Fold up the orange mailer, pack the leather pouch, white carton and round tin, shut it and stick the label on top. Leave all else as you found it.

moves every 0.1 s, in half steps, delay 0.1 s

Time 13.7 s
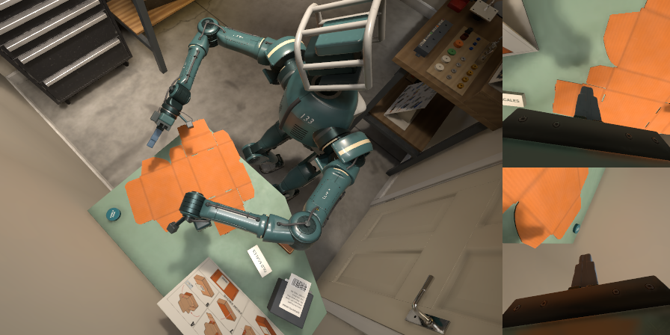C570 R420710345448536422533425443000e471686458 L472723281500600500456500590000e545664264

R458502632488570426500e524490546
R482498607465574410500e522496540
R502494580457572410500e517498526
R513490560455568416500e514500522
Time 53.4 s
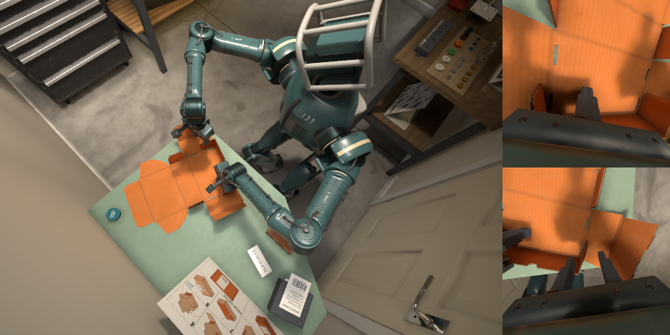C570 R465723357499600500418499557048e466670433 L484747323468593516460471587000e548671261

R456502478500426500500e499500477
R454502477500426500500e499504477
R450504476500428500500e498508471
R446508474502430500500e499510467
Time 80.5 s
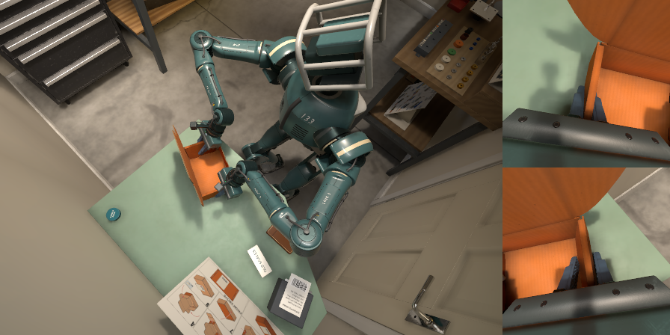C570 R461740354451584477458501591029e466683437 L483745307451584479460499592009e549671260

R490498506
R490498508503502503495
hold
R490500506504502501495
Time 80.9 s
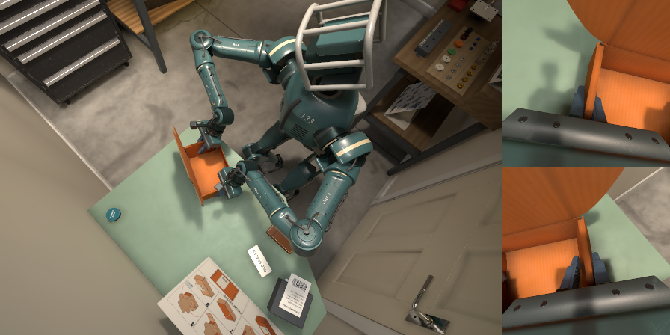C570 R461739354451584477458501591022e466683438 L483745307450584480460499592009e549672260

hold
R491500502502502502495
hold
R494502501502502502495
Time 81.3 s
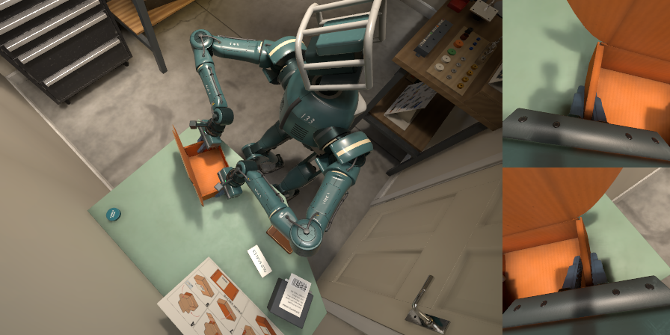C570 R461739354451584477459501591017e466683438 L483745307450584479460499592009e549672260

hold
R494502501502500500495
hold
R496502499502500502496
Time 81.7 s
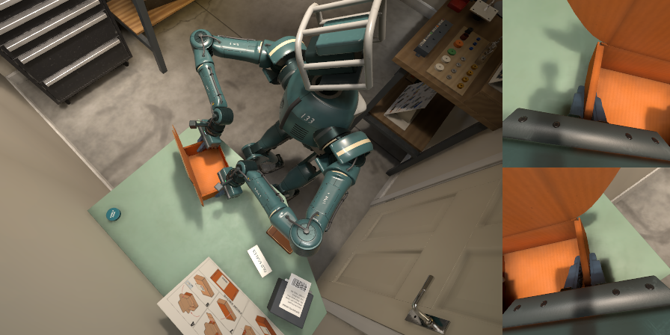C570 R461739355451584478459501591013e466683438 L483745307451584479460499592009e549672260

R496500499502500502500
R497502497502500502496
hold
hold
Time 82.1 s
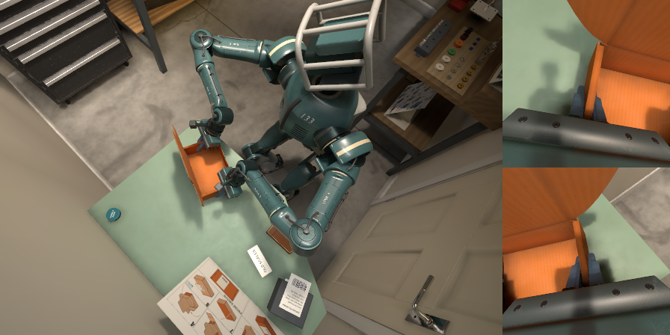C570 R460739355450584478460500592010e466683438 L483745307451584479460499591009e549672260

R498504498500498500500
R498510498
R498520498
R498530498
R498542498
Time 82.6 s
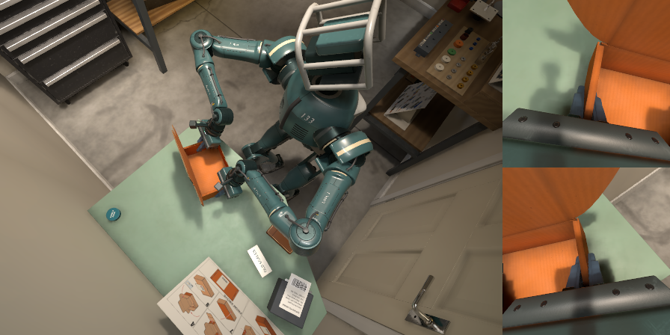C570 R460740355450583478460500592010e466683438 L483745307451584478460500591009e549671260

R498556498
R501560496
R501548496
hold
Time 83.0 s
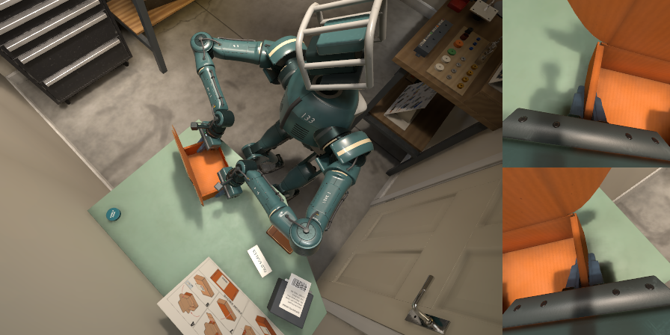C570 R460743355448583478460499592010e466685437 L483745307451584478460500591009e549672260

hold
R499542496
R499538496500498498510
R499520496
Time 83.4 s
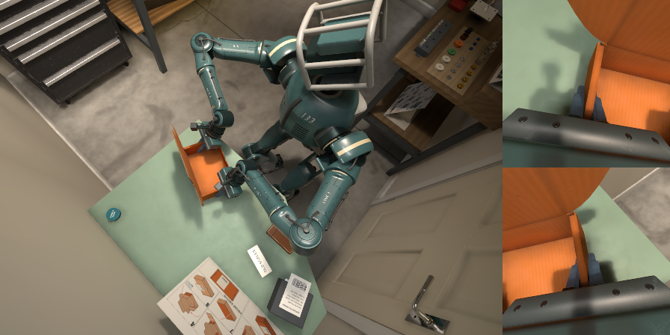C570 R460743355449584479460499592010e466686437 L483745307451584478460500591009e549672260

R501492496498498498500e499486504
R508452500497498495500
R515418507494500488500
R511416515490498479500
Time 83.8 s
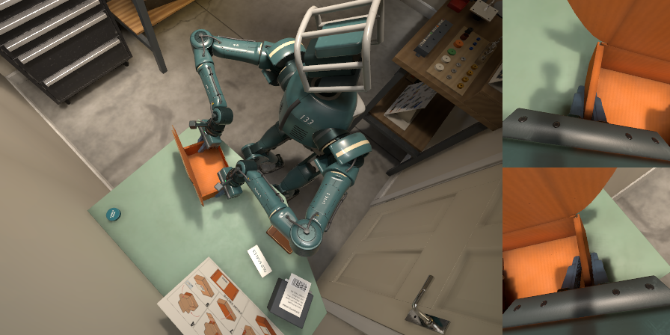C570 R462737355454586478459502591020e466683438 L483745307451584479460499591009e549672260

R497436522484496472500
R471466530474492459500
R448490540468490452500e540520614
R435502543464490449500
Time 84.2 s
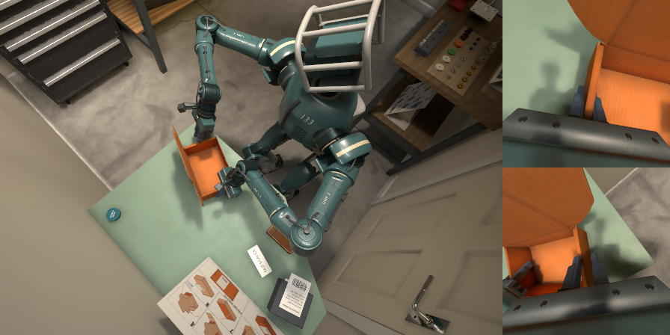C570 R460726361476590463459525588020e469679453 L483745307451584479460499591009e549672260

R431504536464490451500
R421508513467486454500
R414510491474482459500
R422508474479480465500
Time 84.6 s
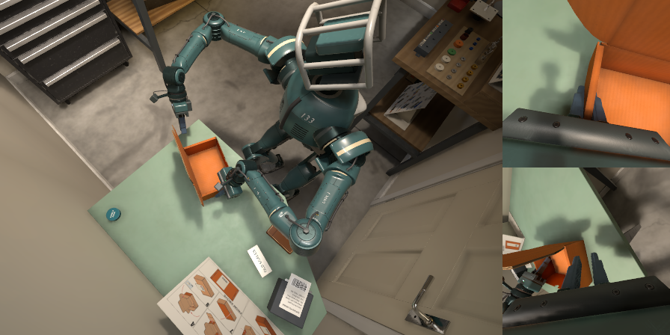C570 R445726367510580441466558574020e475685466 L483745307451584479460500591009e549671260

R438500468484484470500
R471484457492490480500
R502468447498494491500
R517458442503496497500
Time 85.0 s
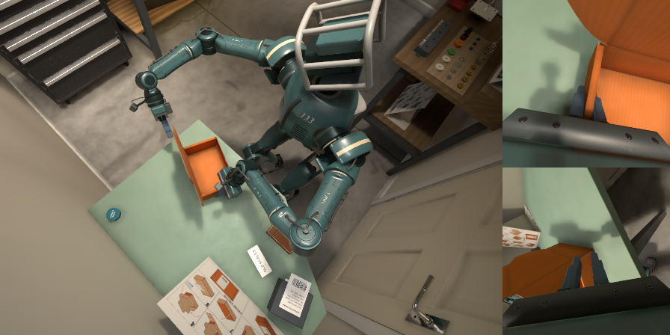C570 R435724359531571436471571565020e469690451 L483745307451584479460500591009e549671260

R519460445503496497500e487476458
R513476462
hold
hold
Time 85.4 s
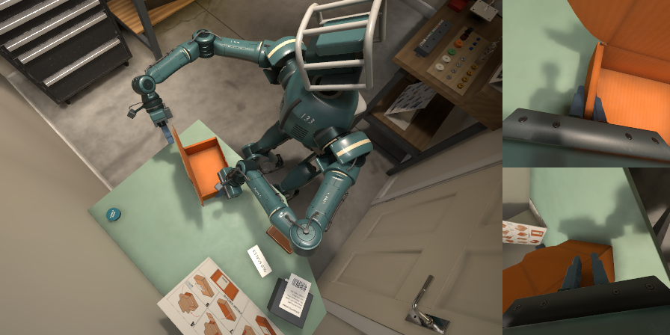C570 R439717351534571438471571565020e467686443 L483745307451584479460500591009e549671260

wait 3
R497504497
R497506497
hold
R497504497
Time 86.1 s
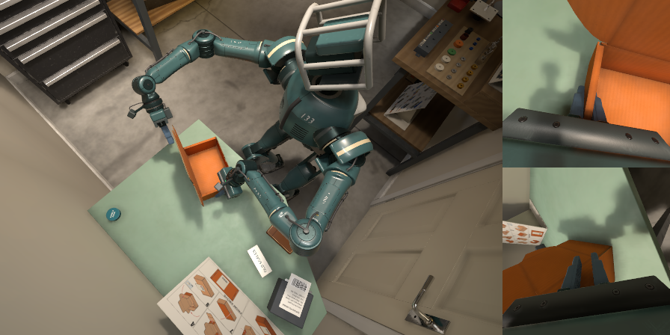C570 R439717351533571438471571565020e467686443 L483745307451584479460500591009e549671260

hold
R500504500502500500480
R514508518
R527514535500502500500
R531516536498506502500
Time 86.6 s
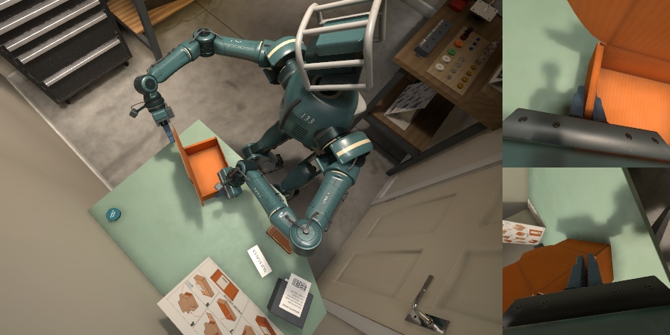C570 R441718353533571438471570565003e467686445 L483745307451584479460500591009e549671260

R530514523497508505500
R533510509496510507500
R535508500498510510500
R537506490501512515500
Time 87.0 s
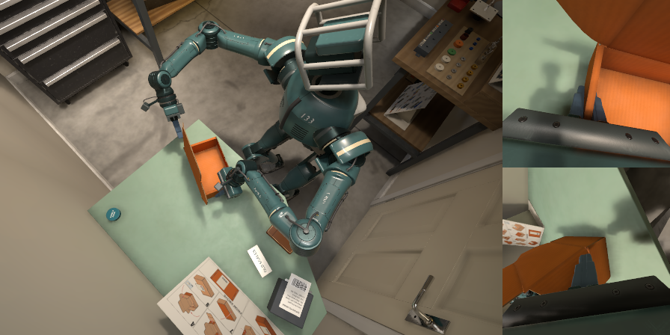C570 R448720358525571434472570565000e471688457 L483745307451585479460500592009e549671260

R537504480503516521500
R540502470508520530500e502468509
R539502464513522536500e492462490
R534504458516520536500
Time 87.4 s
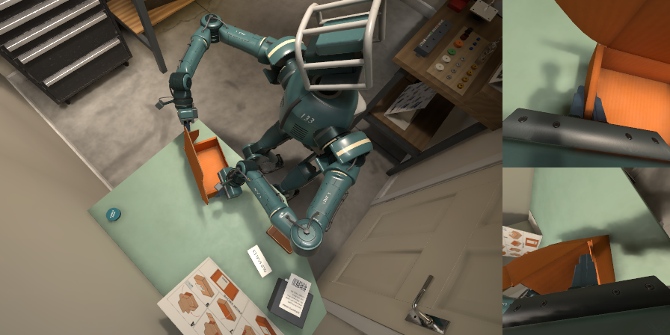C570 R455720354503576435468562572000e473685462 L483745307451585480461499592009e549672260

R522504456518518537500
R507504452518516539500
R490502453519514541500
R479500454520512539500
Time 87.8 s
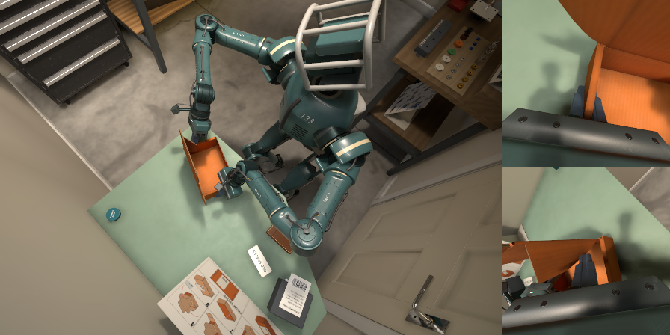C570 R459721346473580447464543583000e469678452 L483745307451585479460499592009e549672260

R474498459520510537500
R471500467518506529500
R471500475514502520500
R477502485510502510500
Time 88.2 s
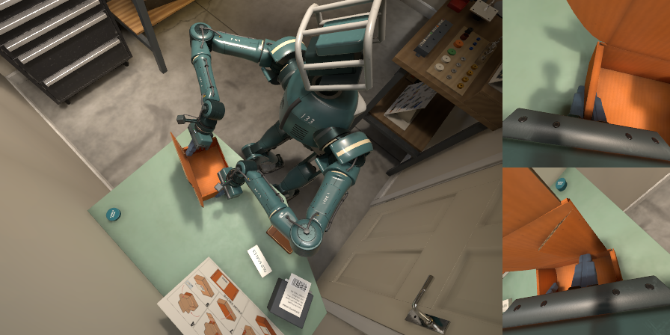C570 R454720339452578459461522589000e466674436 L483745307451585479459499591009e549672260

R487502495503502503500
R512504519497500493500
R533506544495498485500e506500557
R534506557497496479500
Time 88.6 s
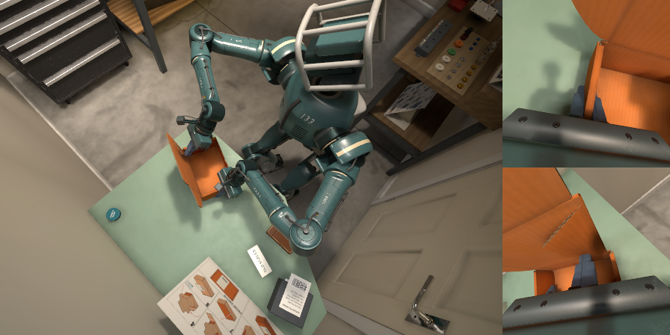C570 R455720341452579460461522590000e466674435 L483745307451585478459500591009e549672260

R517502553499494475500
R491498547502492474500
R470494541501492476500
R462494534499494477500
